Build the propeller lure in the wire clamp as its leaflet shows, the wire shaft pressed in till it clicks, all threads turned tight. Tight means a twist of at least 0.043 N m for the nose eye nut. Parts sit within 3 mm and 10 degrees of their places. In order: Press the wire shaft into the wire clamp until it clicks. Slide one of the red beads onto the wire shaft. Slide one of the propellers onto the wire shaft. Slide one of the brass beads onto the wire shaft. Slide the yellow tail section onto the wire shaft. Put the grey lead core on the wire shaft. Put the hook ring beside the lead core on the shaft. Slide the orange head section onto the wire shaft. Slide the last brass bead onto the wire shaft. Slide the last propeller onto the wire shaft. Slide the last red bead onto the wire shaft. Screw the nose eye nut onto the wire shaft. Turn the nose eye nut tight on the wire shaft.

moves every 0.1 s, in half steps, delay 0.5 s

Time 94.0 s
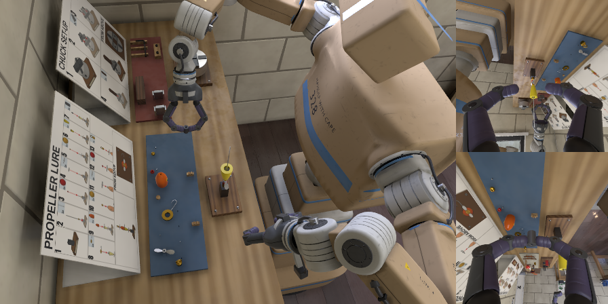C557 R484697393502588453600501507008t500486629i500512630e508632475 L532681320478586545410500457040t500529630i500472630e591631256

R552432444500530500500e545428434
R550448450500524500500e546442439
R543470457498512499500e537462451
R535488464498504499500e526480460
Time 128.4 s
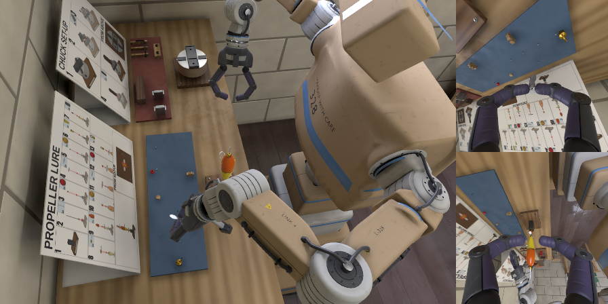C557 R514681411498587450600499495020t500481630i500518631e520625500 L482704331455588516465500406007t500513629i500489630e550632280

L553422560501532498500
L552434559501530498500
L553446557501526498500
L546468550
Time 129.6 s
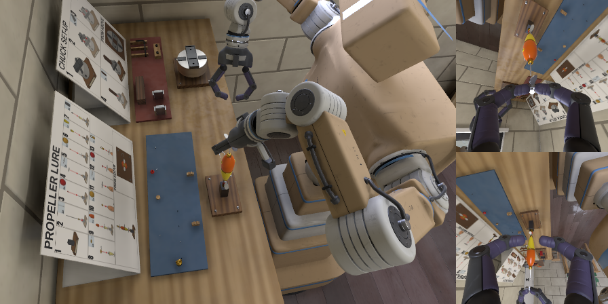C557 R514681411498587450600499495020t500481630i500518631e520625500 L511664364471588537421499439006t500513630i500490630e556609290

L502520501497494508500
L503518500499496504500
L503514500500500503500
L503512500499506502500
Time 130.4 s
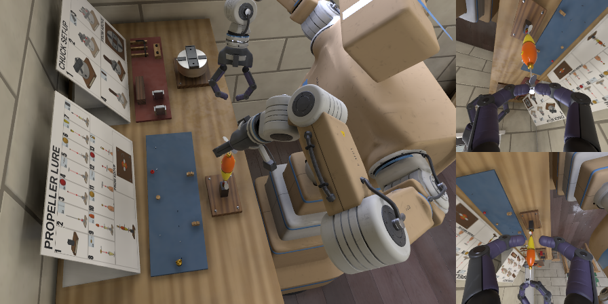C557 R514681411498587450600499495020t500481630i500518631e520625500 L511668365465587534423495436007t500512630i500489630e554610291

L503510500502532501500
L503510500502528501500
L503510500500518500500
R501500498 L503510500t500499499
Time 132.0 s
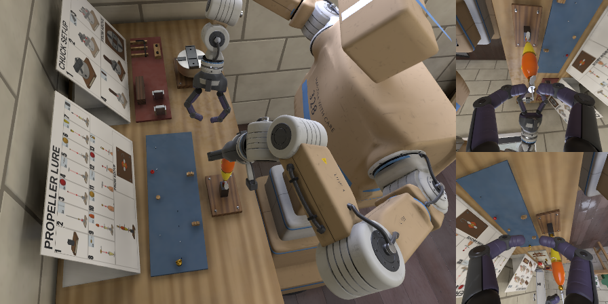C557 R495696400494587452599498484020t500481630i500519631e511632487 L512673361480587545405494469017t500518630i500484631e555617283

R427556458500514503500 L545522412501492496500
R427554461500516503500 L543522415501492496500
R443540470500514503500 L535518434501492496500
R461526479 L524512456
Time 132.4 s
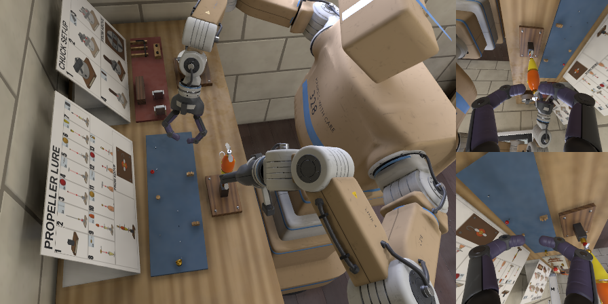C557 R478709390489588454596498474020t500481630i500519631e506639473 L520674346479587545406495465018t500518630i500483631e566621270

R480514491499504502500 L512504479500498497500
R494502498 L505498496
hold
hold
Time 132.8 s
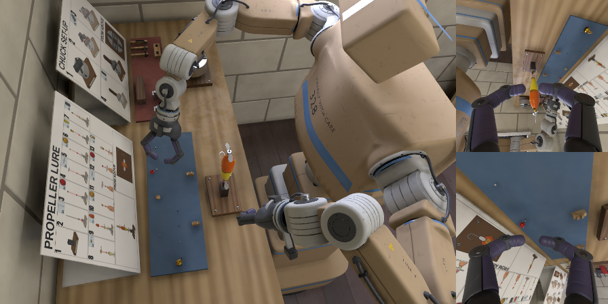C557 R462722381484588456593499464020t500481630i500519631e504647456 L529679326479586546409499459018t500518630i500483631e584629258

hold
hold
R504498505 L501498506
L501496506
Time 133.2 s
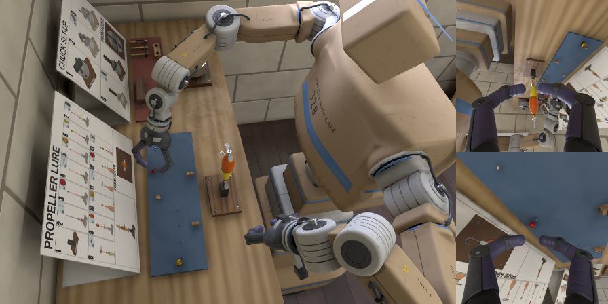C557 R457726378483588457592499461020t500481630i500519631e505650448 L532681320479587546410501457018t500518630i500483631e589632256

hold
hold
hold
R502508504500502500500
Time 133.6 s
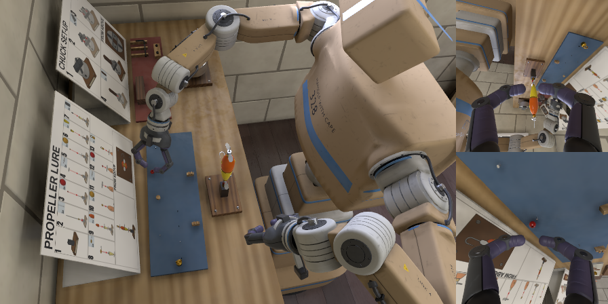C557 R457726378482588457592499461020t500481630i500519631e505650448 L532681320479587545410501457018t500518630i500483631e589632256

R505520503
R505524503
R503518502500500503500
R503516502
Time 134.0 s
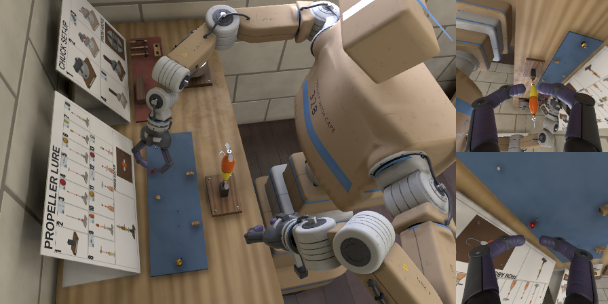C557 R457726378482588457592499461020t500481630i500519631e505650449 L532681320479587545410501457018t500518630i500483631e589632256

R503514502
R502508504
hold
hold
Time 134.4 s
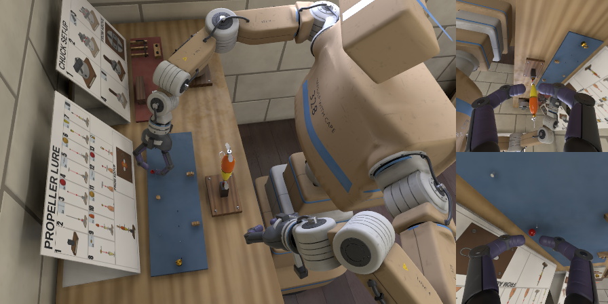C557 R457730378482588457592499460020t500481630i500519631e505652449 L532681320479587545410501457018t500518630i500483631e589632256

Rt500506500i500495500
hold
Ri500495500
R503500502t500503500i500495500
Ri500495500
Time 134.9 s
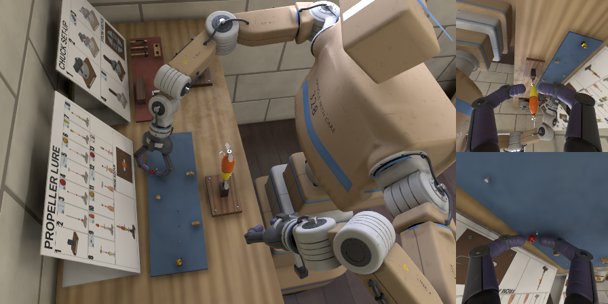C557 R457732378481588457592500460020t500481630i500518631e505654448 L532681320479587545410501457018t500518630i500483631e589632256

Rt500498500i500499500
Rt500500499i500497498
Rt500501498i500496497
R503498502t500503499i500496498
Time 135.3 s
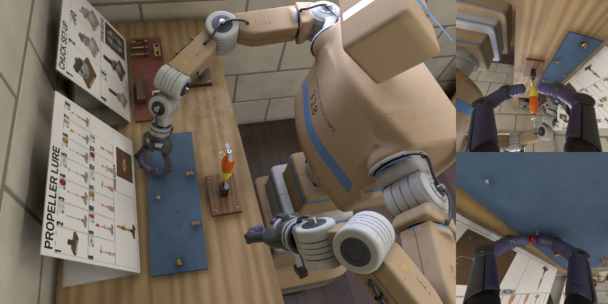C557 R457733378481588457591500460010t500487630i500514630e505654448 L532681320479587545410501457018t500518630i500483631e589632256

R503488502t500502500i500497499
R503474502t500501500i500499500
R509454501i500498500
R517438500
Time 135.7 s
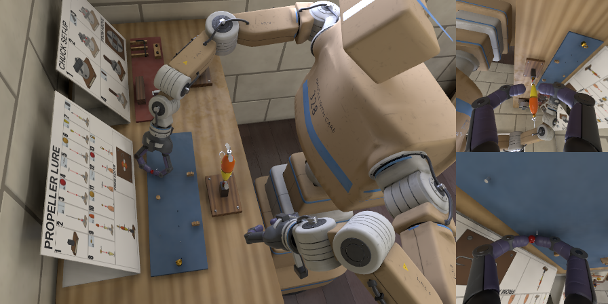C557 R457733378481588457592500460008t500487629i500512630e505654448 L532681320479587545410501457018t500518630i500483631e589632256

R533424494e498448513
R548414487
R556410486
R558408484t500502499i500496498
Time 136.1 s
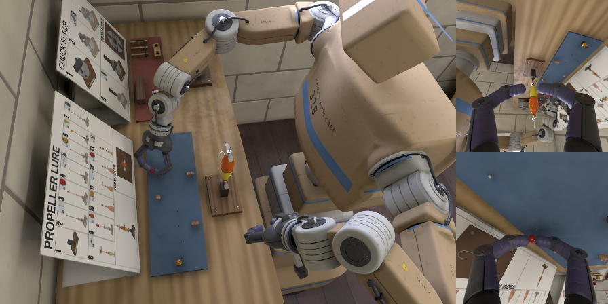C557 R457730378481588457592500460008t500487629i500512630e505653449 L532681320479587545410501457018t500518630i500483631e589632256

R556408486t500503499
R556408486i500495498
R556408486
R559406486
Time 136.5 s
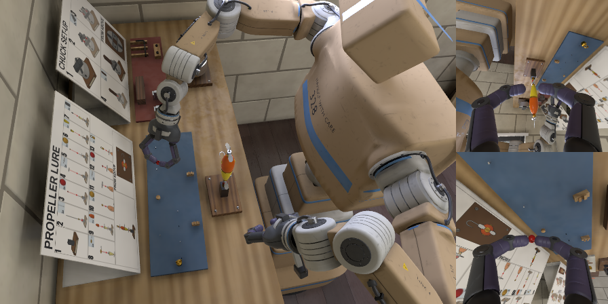C557 R465713376480588457591501460008t500487629i500512631e505643453 L532681320479587545410501457018t500518630i500483631e589632256

R558408484t500503499
R560408484i500495497e530436482
R566416483e536432484
R573426480e540434485
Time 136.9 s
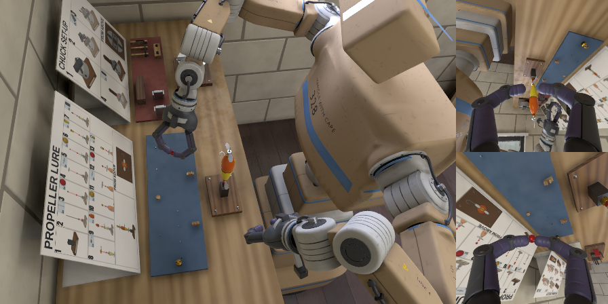C557 R476694373480588457591501459006t500488629i500511630e507632454 L532681320479587545410501457018t500518630i500483631e589632256

R582450477e536448481
R589472478e528466478
R577490481t500502499i500497498
R554498487i500497499
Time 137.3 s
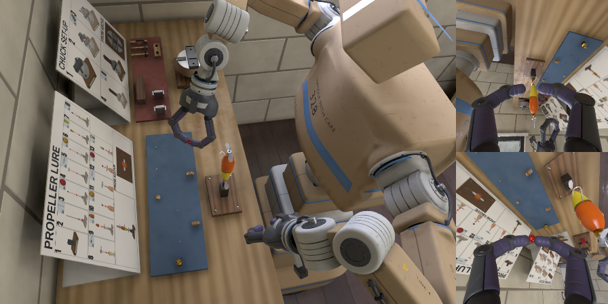C557 R489675369480588457591501460006t500488630i500511630e512619452 L532681320479587545410501457018t500518630i500483631e589632256

R529500494
hold
hold
hold
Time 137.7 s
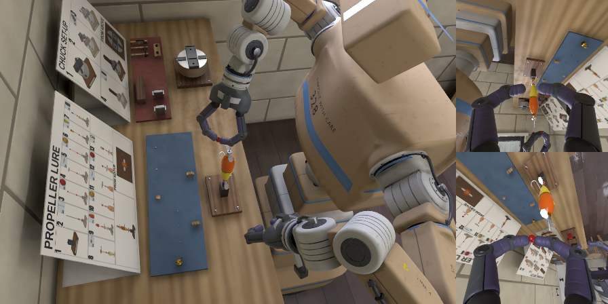C557 R506666364480588457591501459006t500488630i500511630e520607448 L532681320479587545410501457018t500518630i500483631e589632256

R503506502498500499500
R503514502
R502520501
R502522501
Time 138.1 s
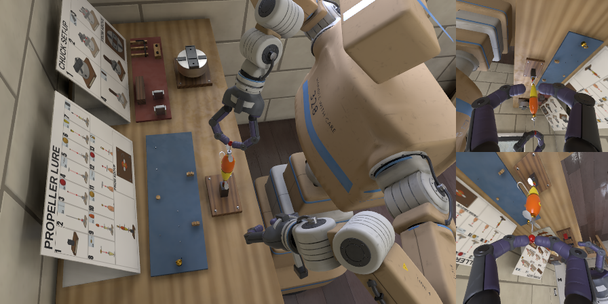C557 R511666362481588457591500460007t500488630i500511631e521607446 L532681320479587545410501457018t500518630i500483631e589632256

R503522502
R502518504t500501500i500497499 L500500503t500502500i500498500
R502510504i500499500 L489508502497506500500
Rt500499500i500501500 L476518500492514501500i500499500
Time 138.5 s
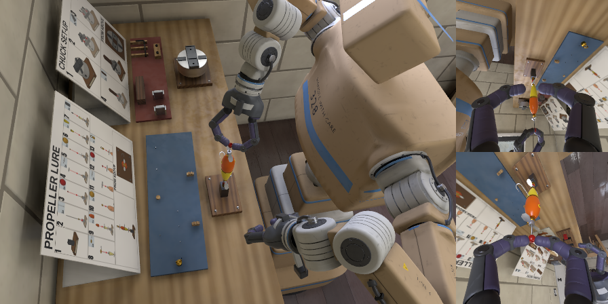C557 R511669362481588457591500460007t500488630i500511631e520608446 L532681320479587545410501457018t500518630i500483631e589632256

Rt500497500i500503500 L461532497487522501500
R501496506t500495500i500505500 L450542494483528500500
R507484517t500494500i500506500 L446546493482528502500e435478537
R515474535t500497500 L443548494480530503500e437474541
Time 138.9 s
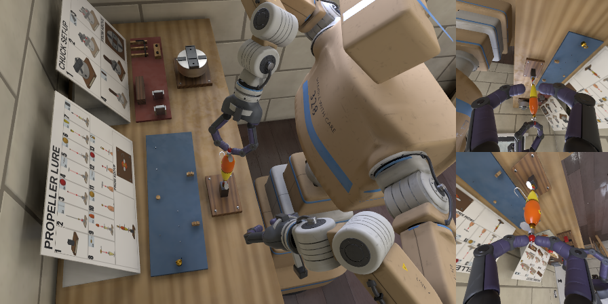C557 R511673362481588457591500460007t500488630i500511631e518610446 L532681320480587545409501458020t500519630i500482631e589632256

R519476553500496500500 L444546492480530503500
R514486566500490500500 L444546492480530503500
R507506581498482499500 L444548492480530503500
R503522596498476499500 L443548494479530502500
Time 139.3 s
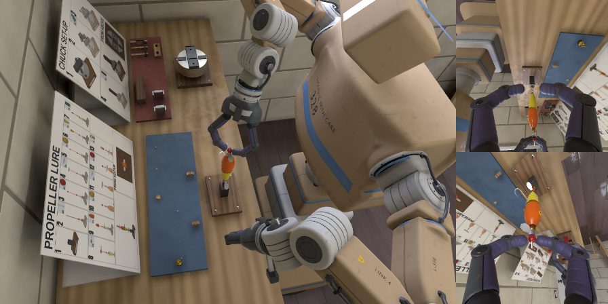C557 R511673363481588457591500460015t500484630i500515631e518611446 L523690319488591540403498475022t500520630i500481631e578631260

R500530603498474499500e490540615 L443548494479530502500
R502530604498474499500 L443546494480530503500
R503528603500474500500 L446546493480530503500
R502528597500474500500 L444546492480530503500
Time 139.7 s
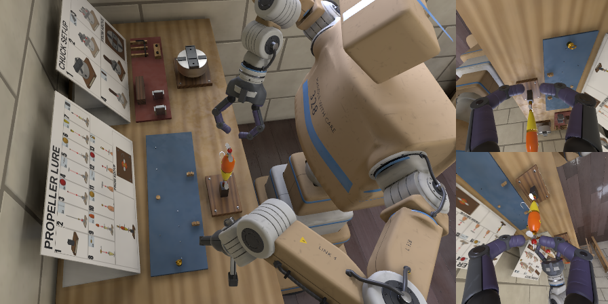C557 R514670374483588455593500464020t500481630i500518631e517609456 L510700316495595529400495498022t500520630i500481631e564627269

R502522580498480499500 L443548491480532503500
R502516556498486499500 L447548492480530503500
R502506528 L457536494485524504500
R504500508503496500500 L472524495490516503500
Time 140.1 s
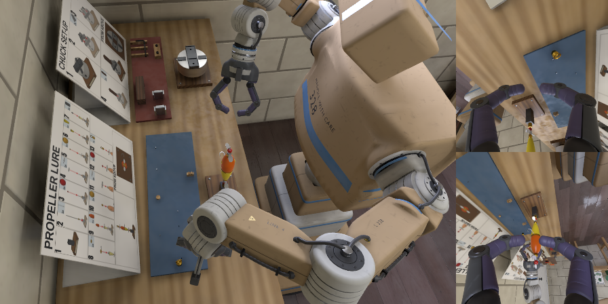C557 R514676396492587451598499482020t500482630i500519631e515617481 L498711314500599516402496521022t500520630i500481631e550628283

R504498498 L486512495493508503500
R502498497
hold
hold
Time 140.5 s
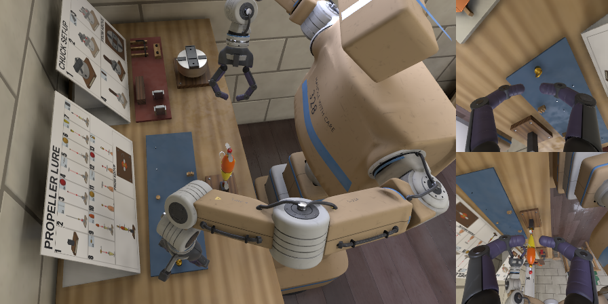C557 R514680410498586449600499494020t500482630i500519631e519626499 L487721312502600505409500540022t500520630i500481631e539634300

hold
hold
R502496497 L506498499
L507498497
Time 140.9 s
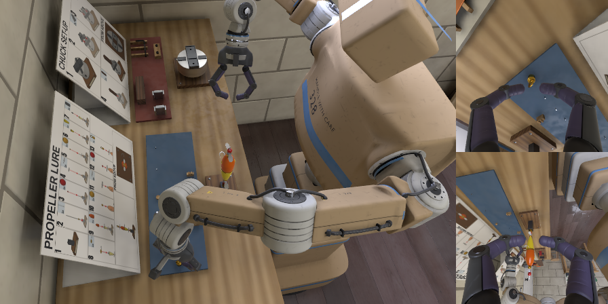C557 R514681412499587450600499496020t500482630i500519631e519627500 L483725312501600499412501547022t500520630i500481631e536637307

R502496497
hold
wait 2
L506512499502502501500
L506526499
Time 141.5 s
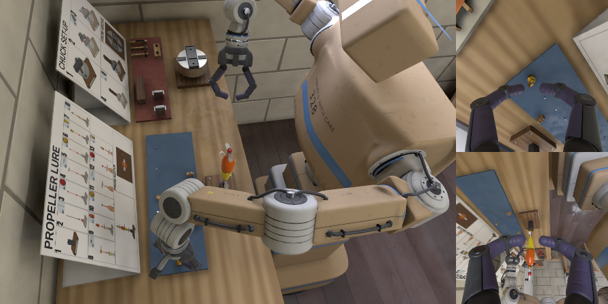C557 R514681411499587450600499496020t500482630i500519631e519627500 L483725311500600499412501547022t500520630i500481631e536637306

L506528499
L504524501
R503498500 L504520501
L503516500
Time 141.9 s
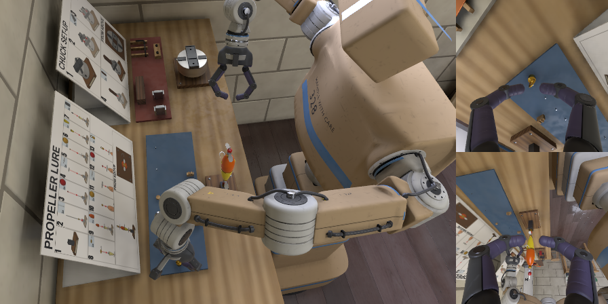C557 R514681411499587450600499496020t500482630i500519631e519627500 L483725311500600499412500547022t500520630i500481631e536637306

hold
L506502499
hold
Lt500494500i500505500
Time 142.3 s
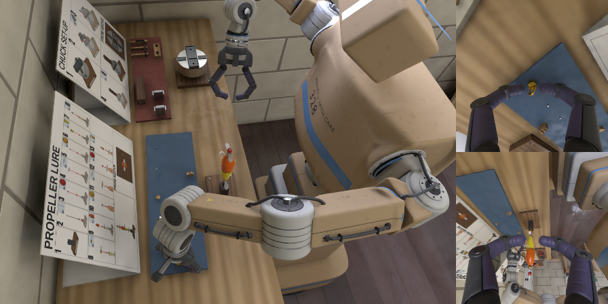C557 R514681411499587450600499496020t500482630i500519631e519627500 L483731311500600500412500548022t500520630i500481631e535640305

L503498500
Li500505500
Lt500497500i500505500
Lt500502499i500502499
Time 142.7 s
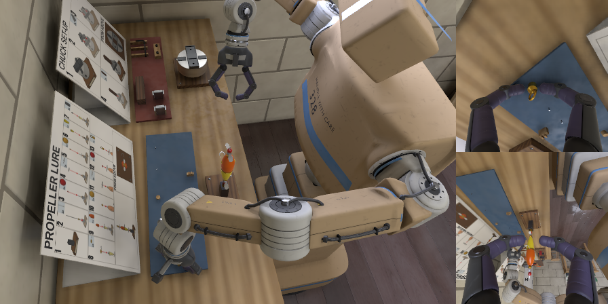C557 R514681411499587450600499496020t500482630i500519631e519627500 L483733311500600500412500548022t500520630i500481630e535642305

Lt500500498i500504497
Lt500497497i500507496
Li500506497
L504494501t500495499i500506498
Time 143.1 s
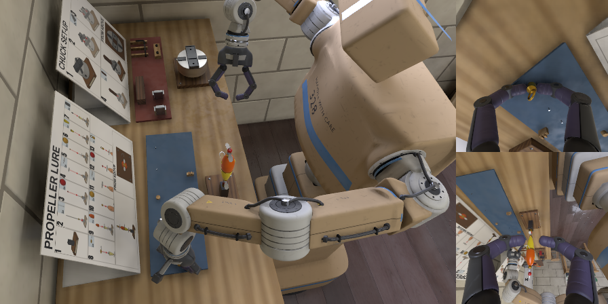C557 R514681411499587450600499496020t500482630i500519631e519627500 L483733311500600500412500548012t500514630i500485631e535642305

L504486501
L506474499
L506460502501498498500t500495498i500507497
L509448509501492498500i500508497
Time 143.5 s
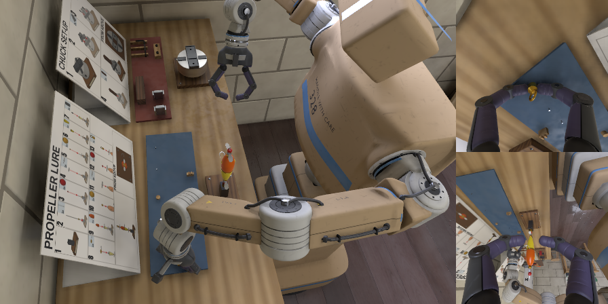C557 R514681411499587450600499496020t500482630i500519631e519627500 L483733311500600500412500548011t500515629i500488629e535642305

L517442522500480500500
L522442531500470500500
L526440536500466500500
L527436538501464498500
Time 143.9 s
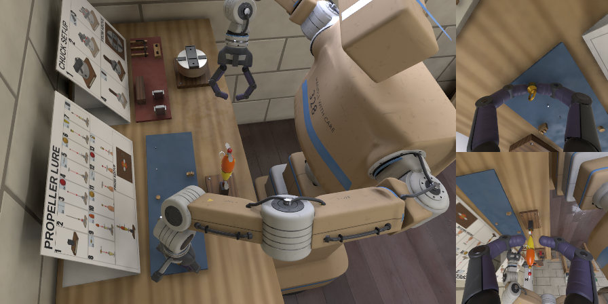C557 R514681411499587450600499496020t500482630i500519631e519627500 L483730311500600500412500548010t500514629i500487630e536640305

L525438540501464498500e510458514
L525438540501462498500e512450521
L527436538501462498500e514450522
L527436538501464498500e516450526
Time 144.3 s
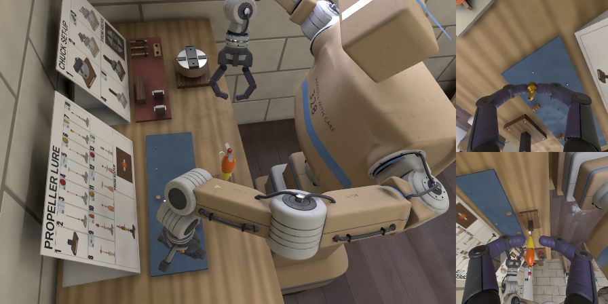C557 R514681411499587450600499496020t500482630i500519631e519627500 L485719316500600500407500536010t500514630i500487631e537633303

L527436538500464500500e518448530
L527438538501464498500e516458529
L524438539501464498500e517462532
L525438537501464498500e520458534
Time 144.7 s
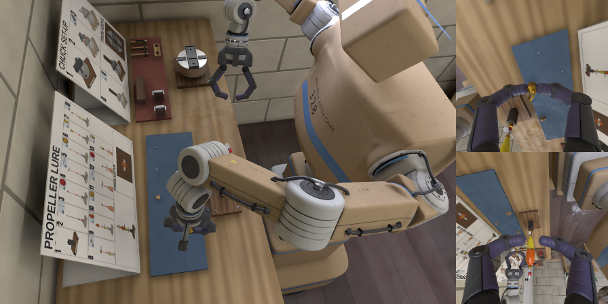C557 R514681411499587450600499496020t500482630i500519631e519627500 L491705325499600500400499506010t500514630i500487631e540623304

L527438538501464498500e522460535
L525440537500464500500e521466537
L525446535500464500500e521470537
L523450536501466498500e521472537
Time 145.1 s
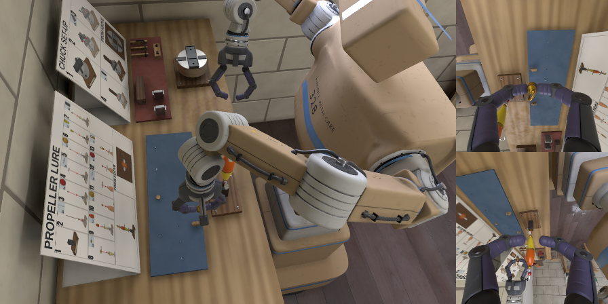C557 R514681411499587450600499496020t500482630i500519631e519627500 L496691334499600500402500479010t500514630i500487631e545612309

L528448544501466498500e523472541
L533448553500466500500e528472544
L537458555500468500500e523480541
L535468554501472498500e516486536
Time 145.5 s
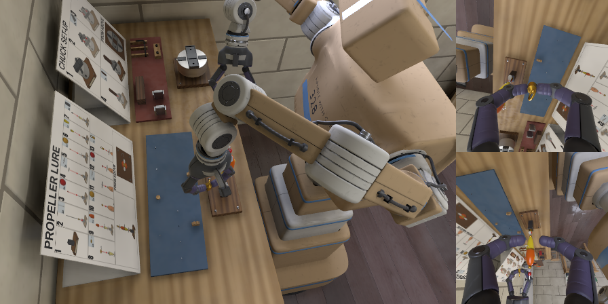C557 R514681411499587450600499496020t500482630i500519631e519627500 L500678342499600500412499453010t500514630i500487631e550603315

L530482548501484498500e512490528
L527494541e508496520
L518500523
hold
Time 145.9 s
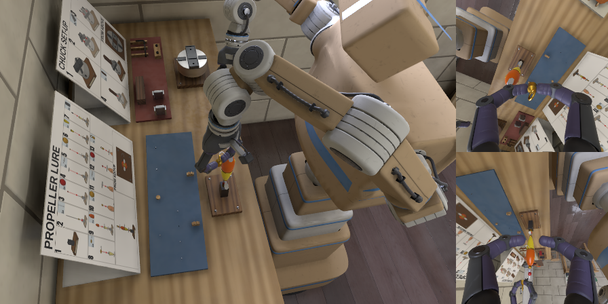C557 R514681411499587450600499496020t500482630i500519631e519627500 L506668353499600500427499432010t500514630i500487631e556596323

L504496498
hold
L503500500
L503510500502504501500
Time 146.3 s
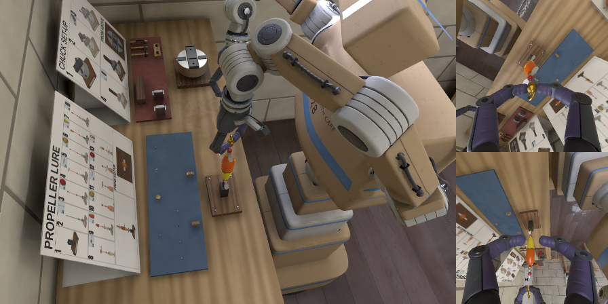C557 R514681411499587450600499496020t500482630i500519631e519627499 L512665363500600500434500425010t500514630i500487631e559593329

L503520500502508501500
L502520497
L502514497
L503512500i500508495
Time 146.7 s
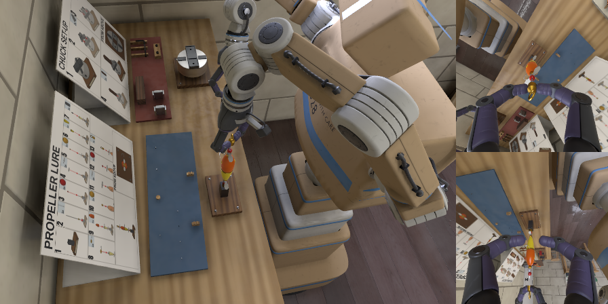C557 R514681411499587450600499496020t500482630i500519631e519627499 L512665363500600500434500425010t500514630i500487631e559593329

L503510500
L504506498
L504500498500508500500
L504500498500542500500
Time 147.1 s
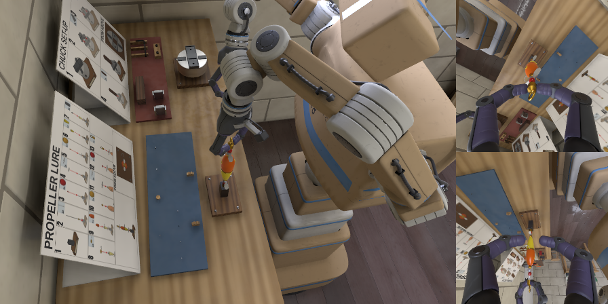C557 R514681411499587450600499496020t500482630i500519631e519627500 L512669363500600501431500427010t500514630i500487631e558595327

L504500498500580500500
L504500498500600500500
L504500498500600500500
L504500498500602500500
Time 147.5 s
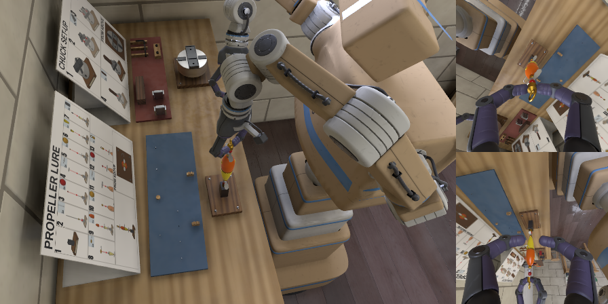C557 R514681411499587450600499496020t500482630i500519631e519627500 L512671364500600501431500428009t500514629i500488630e557596326

L502500497500604500500
L502500497502602501500
L502500497502604501500
L502500497502604501500e505496506
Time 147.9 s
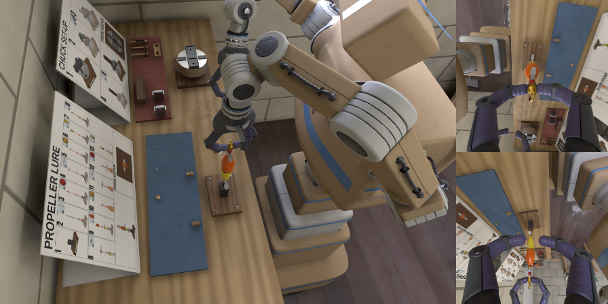C557 R514681411499587450600499496020t500482630i500519631e519627500 L512671364500600500403500477009t500514629i500488630e559594327

L502500497500602500500e499500504
L502500497500602500500e496504502
L502500497500600500500e496504502
L504500498502602501500e496504502
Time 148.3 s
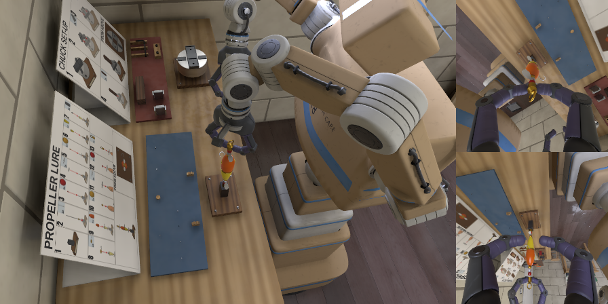C557 R514681411499587450600499496020t500482630i500519631e519627500 L512671363501600500414500551009t500514629i500487630e562592329

L503500500502602501500e496502502
L501500498500602500500e495504504
L501500498500604500500
L503500500500602500500
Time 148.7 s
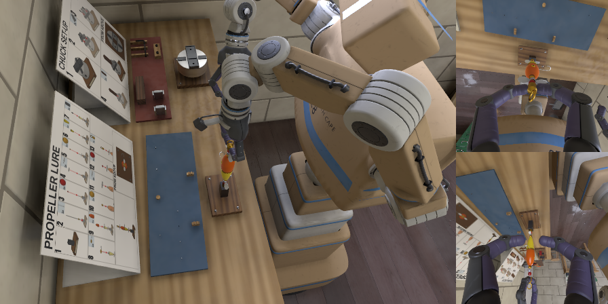C557 R514681411499587450600499496020t500482630i500519631e519627499 L512671363501600500473500596009t500514629i500488630e563591330

L504500498500600500500
L502500497500602500500
L501500498500594500500t500497499i500506498
L503500500500560500500t500499499i500502499
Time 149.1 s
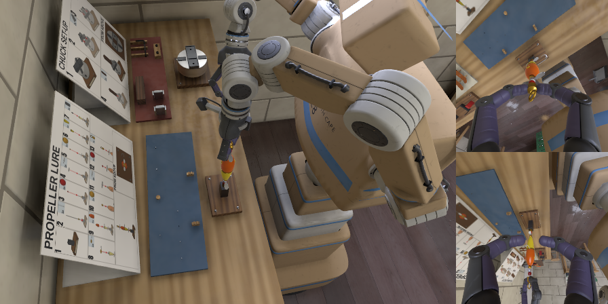C557 R514681411499587450600499496020t500482630i500519631e519627499 L512671363501600500547500588009t500514629i500487630e563591330

L504498498500522500500t500501500i500499500
Lt500503500i500497500
Lt500504500i500496500
hold
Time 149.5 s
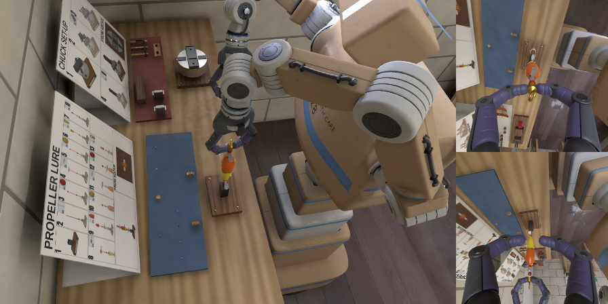C557 R514681411499587450600499496020t500482630i500519631e519627500 L512671363500600499595500532009t500514629i500487630e566589333

Lt500502500
Li500498500
Lt500501501i500498501
hold
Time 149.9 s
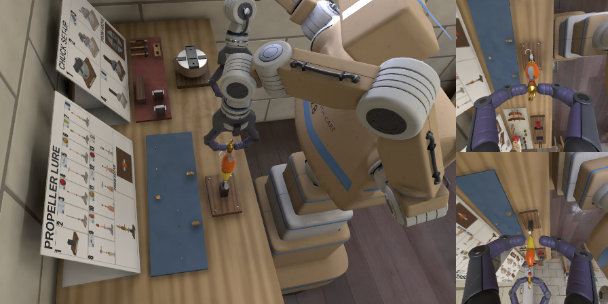C557 R514681411499587450600499496020t500482630i500519631e519627499 L512671363500600499599500514014t500516629i500485630e567589334

L503498500502492501500
L503498500502454501500
L502498497500414500500
L502498497500394500500
L503498500500392500500e473516486
L503496500500392500500
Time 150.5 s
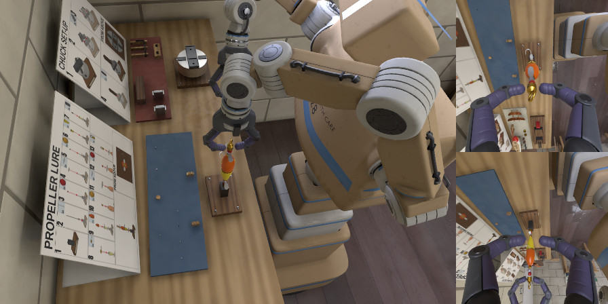C557 R514681411499587450600499496020t500482630i500519631e519627499 L512671363500600499599500515021t500519630i500481630e567589334

L504498498500392500500
L504498498500392500500
L503498500500392500500
L503498500498390499500
